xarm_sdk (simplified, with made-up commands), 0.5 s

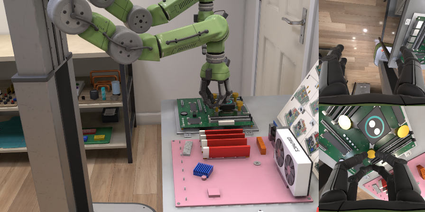R 452 -5 69, 0 0 -100, 85 -53 0, 15, tips 18 -16 146, 18 15 146, -18 5 145, -18 -4 145. L 435 356 168, 0 0 -100, 13 -99 0, 126, tips 18 74 147, 18 -74 147, -18 -74 147, -18 74 147. Base. Camera 368 -1186 588, -8 91 -41, 100 7 -4
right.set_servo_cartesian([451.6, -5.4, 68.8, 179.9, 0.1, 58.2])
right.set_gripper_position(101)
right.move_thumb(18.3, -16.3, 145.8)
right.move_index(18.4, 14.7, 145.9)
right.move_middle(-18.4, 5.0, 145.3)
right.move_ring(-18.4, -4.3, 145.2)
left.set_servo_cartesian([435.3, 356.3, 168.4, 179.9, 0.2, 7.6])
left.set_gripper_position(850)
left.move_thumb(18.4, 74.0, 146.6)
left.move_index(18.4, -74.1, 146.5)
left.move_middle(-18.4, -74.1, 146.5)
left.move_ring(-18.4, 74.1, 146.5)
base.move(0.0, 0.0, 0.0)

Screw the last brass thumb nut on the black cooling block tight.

right.set_servo_cartesian([443.6, 5.0, 68.2, 180.6, -0.8, 15.5])
right.set_gripper_position(0)
right.move_thumb(18.2, 14.2, 128.5)
right.move_index(18.4, -27.4, 117.7)
right.move_middle(-18.4, -32.7, 115.2)
right.move_ring(-18.4, 34.3, 114.7)
left.set_servo_cartesian([435.1, 356.1, 168.5, 180.0, 0.2, 7.6])
